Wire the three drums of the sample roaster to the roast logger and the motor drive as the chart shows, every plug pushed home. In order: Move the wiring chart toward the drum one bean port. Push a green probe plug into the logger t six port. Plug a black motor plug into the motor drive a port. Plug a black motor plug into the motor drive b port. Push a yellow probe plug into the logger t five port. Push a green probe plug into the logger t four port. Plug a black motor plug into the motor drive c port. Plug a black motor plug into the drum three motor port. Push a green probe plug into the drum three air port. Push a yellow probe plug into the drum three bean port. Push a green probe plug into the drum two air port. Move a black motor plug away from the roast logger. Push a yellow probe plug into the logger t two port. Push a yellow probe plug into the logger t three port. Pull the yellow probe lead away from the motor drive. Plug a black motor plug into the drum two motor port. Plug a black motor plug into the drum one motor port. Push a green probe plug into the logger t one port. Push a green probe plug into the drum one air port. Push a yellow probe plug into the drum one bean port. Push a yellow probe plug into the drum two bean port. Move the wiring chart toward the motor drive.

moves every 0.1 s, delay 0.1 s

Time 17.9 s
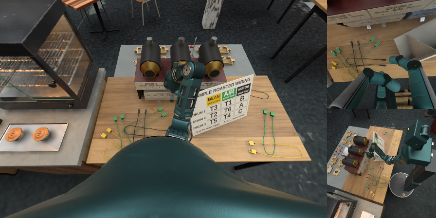C561 R521640355499600507575506434042t500530607i525515653m475515653e518626291 E497560

R552486519497513497500
R551489516497512497500
R552491514496512498500
R554493513496512498500
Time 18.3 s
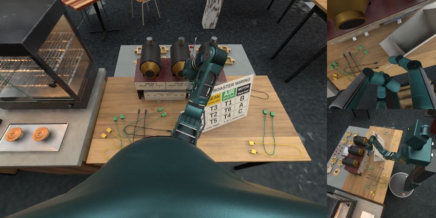C561 R540636361502600502563500422042t500529607i525515653m475515653e529616299 E497560

R556494513496512498500
R556496511497512498500
R552497509497511498500
R546499507497509498500
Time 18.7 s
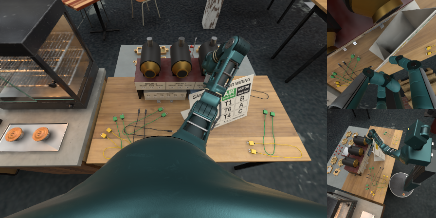C561 R563634366503600495548494413042t500530607i525515653m475515653e540603304 E497560

R538499506498507498500
R530499505499506499500
R523499504499505499500
R517500503499504499500
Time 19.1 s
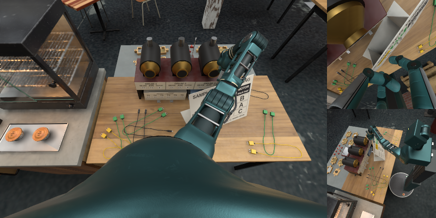C561 R579633368504599491539490408042t500529607i525515653m475515653e547591306 E497560

R512500502
R508500501
R504499501500501500500
R502500501
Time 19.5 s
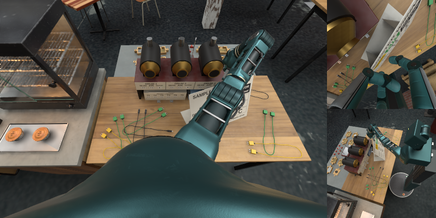C561 R584633369504599489536489407042t500530607i525515653m475515653e549587306 E497560

hold
hold
hold
Rt500490520i512507500m488507500
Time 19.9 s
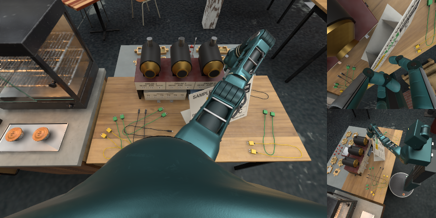C561 R584633369504599489535489407042t500529607i526515653m474515653e549586307 E497560

Rt500483528
Rt500481527i512507500m488507500
Rt500481517i510506500m490506500
Rt500482511
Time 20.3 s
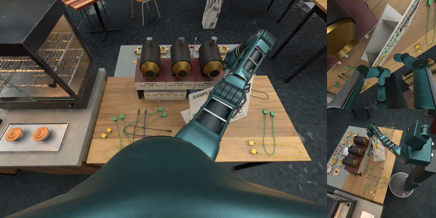C561 R584633369504599489535489407050t500506640i540523653m460523653e549586307 E497560

Rt500487504
Rt500488502
Rt500488502
Rt500488502
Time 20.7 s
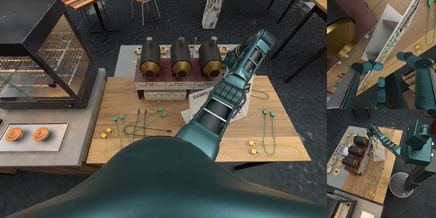C561 R584633369504599489535489407055t500492644i543525653m457525653e549586307 E497560

Rt500487502
Rt500477508
hold
hold
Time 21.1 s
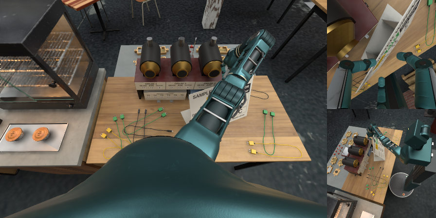C561 R584633369504599489535489407071t500467652i543525653m457525653e549586307 E497560

R500505499
R500511499
R500518498
R500522498
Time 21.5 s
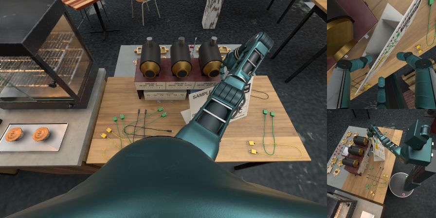C561 R584637368504599489535489407073t500465653i543525653m457525653e549588306 E497560

R501523497
R501520498
R501517498
R500513498
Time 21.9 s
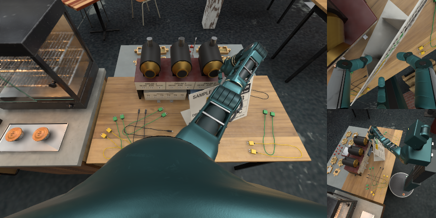C561 R584647367504599489535489407073t500465653i543525653m457525653e548591305 E497560

R500508499
R500504500
hold
hold
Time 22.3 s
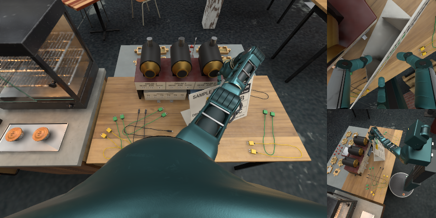C561 R584648367504599489535489407073t500465653i543525653m457525653e548592304 E497560

R500500500
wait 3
Rt500512502i487492500m513492500
Rt500519497i492495503m508495503
Rt500524493i482490496m518490496
Rt500525489i483490495m517490495
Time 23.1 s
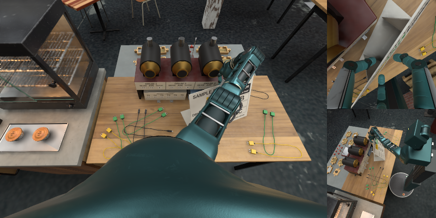C561 R584648367504599489535489407036t500487649i529517652m471517652e548592304 E497560

Rt500521490i483490494m517490494
Rt500519491i484491492m516491492
Rt500518492i484491492m516491492
Ri484491492m516491492
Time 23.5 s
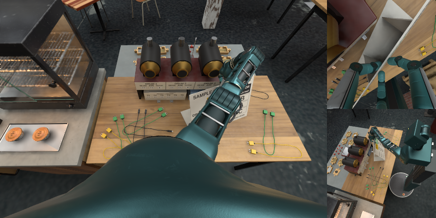C561 R584648367504599489535488407018t500493649i519511649m481511648e548591305 E497560

Rt500520488i485491491m515491491
Ri485491491m515491491
Ri485491490m515491490
R500501499501500500500i485491490m515491490
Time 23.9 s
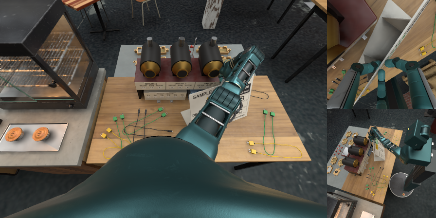C561 R584648367504599489535488407010t500492651i514508645m487508645e548591305 E497560

hold
hold
R501501497501500501500
R502500495502500501500
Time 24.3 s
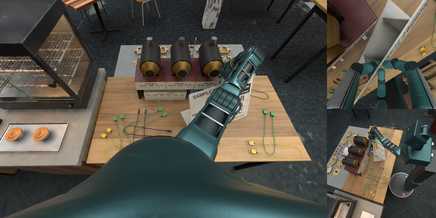C561 R584648367504599490535489407007t500491651i511506644m489507644e548593304 E497560

R503498492503500501500
R505496489504500502500
R506494484506500503500
R508493480508500503500
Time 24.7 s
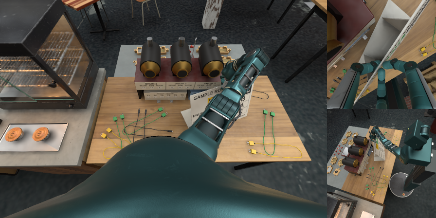C561 R586646363502600496536496407006t500491651i510506643m490506643e549599299 E497560

R509493478509500503500
R509493476509500504500
R509493476509500504500
R509494476509500504500
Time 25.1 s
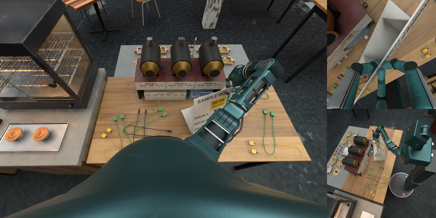C561 R590642353496599511536511407006t500491651i510506643m490506643e552607290 E497560

R509494476510500504500
R509494476509500504500
R508491478508500504500
R507487482507500503500
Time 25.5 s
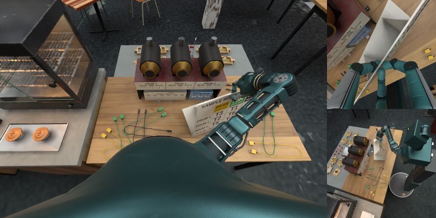C561 R593639344491597523534525409004t500491651i509505643m491505643e554613281 E497560

R505482489505500502500
R502479494503500501500
R500480498
R500484499
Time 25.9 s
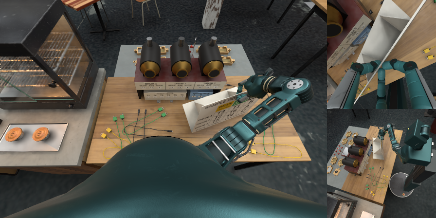C561 R594631342490596527534528410004t500490651i509505643m491505643e556612278 E497560

R500487500
R500489500
R499493500
R499495500
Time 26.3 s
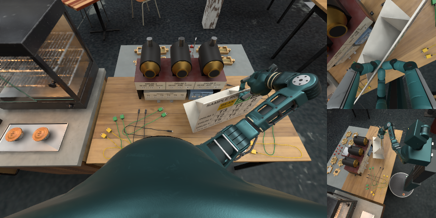C561 R594628342490596526534528410004t500491651i509505643m491505643e557610279 E497560

hold
hold
hold
B497500499
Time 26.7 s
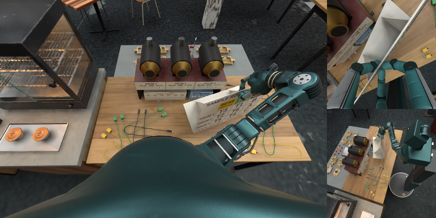C561 R594627342490596526534528410004t500490651i509505643m491505643e558610279 E497560

B487500499
B473500498
B459500498
B448500497
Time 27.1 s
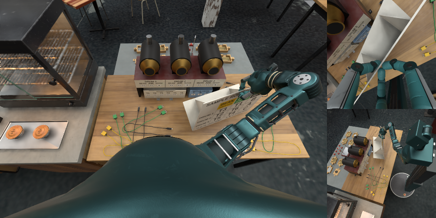C561 R594628341490596526534528410004t500491651i509505643m491505643e557610280 E497560

R500495492 B440500496
B437500496
B439500496
B443500496
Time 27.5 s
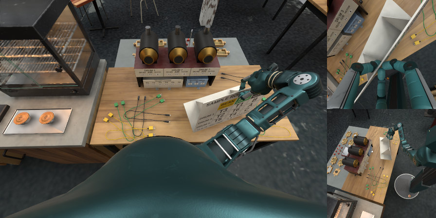C560 R594627342490596527534529410003t500490652i509505642m491505642e557610284 E497560

B451500496
B463500497
B477500499
B490500500
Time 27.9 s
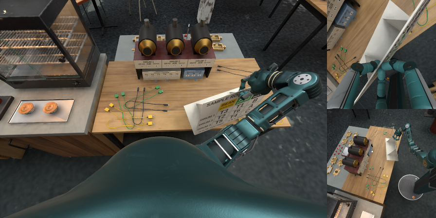C560 R594627343490596527534529411003t500490652i508505642m492505642e557610281 E497560

hold
hold
hold
hold
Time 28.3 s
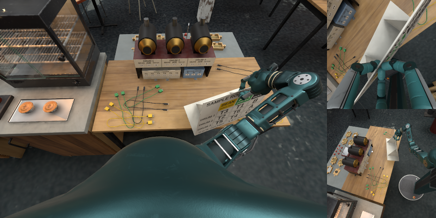C561 R594628342490596526534528410002t500490652i508505642m492505642e558610278 E497560

hold
R497498498
R494499502500499500500
R491500506500498500500
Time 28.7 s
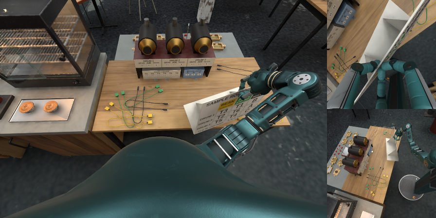C560 R593627343490596527534528411002t500490652i508505642m492505642e557610280 E497560

R489500507500497500500
R486499506500497500500
R484498505500497500500
R481498505500496500500
